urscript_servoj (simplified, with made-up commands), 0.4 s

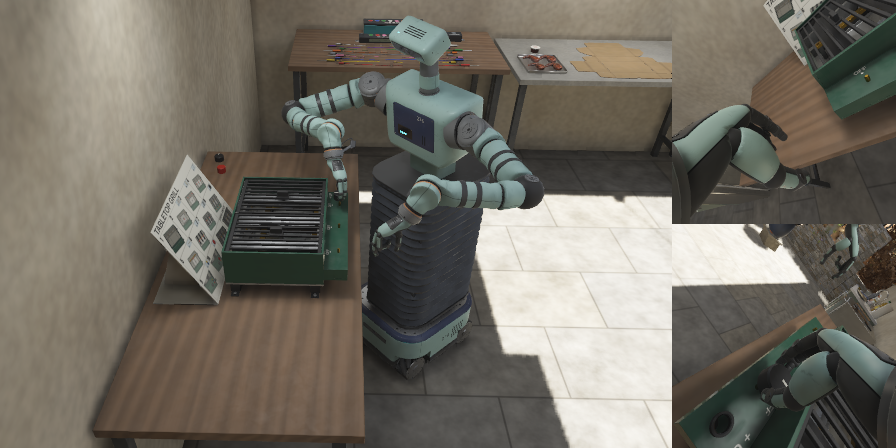R joints 65 51 -54 128 86 -79 46, 400 -34 150, 0 0 -100, 46 89 0, 31, tips 13 16 104, 17 59 105, 4 61 105. L joints 54 81 -36 103 100 -72 36, 548 332 211, 0 0 -100, -94 34 0, 31, tips 13 -9 105, 12 -69 106, 5 -36 62. Torso joints 222. Base. Camera 1423 1152 1176, -52 -61 -59, -77 64 1
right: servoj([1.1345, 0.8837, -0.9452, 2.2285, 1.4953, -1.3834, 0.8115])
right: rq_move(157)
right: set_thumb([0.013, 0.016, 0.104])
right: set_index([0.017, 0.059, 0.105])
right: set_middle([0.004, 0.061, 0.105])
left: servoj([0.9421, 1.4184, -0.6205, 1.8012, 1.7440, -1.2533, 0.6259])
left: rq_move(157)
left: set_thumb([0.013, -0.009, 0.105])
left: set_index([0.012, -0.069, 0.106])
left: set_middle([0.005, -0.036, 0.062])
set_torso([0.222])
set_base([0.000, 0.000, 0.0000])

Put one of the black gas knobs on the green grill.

right: servoj([1.1213, 0.8819, -0.9477, 2.2271, 1.4793, -1.3747, 0.8044])
right: rq_move(204)
right: set_thumb([0.014, 0.027, 0.102])
right: set_index([0.017, 0.052, 0.104])
right: set_middle([0.004, 0.056, 0.104])
set_base([0.000, 0.000, 0.0002])
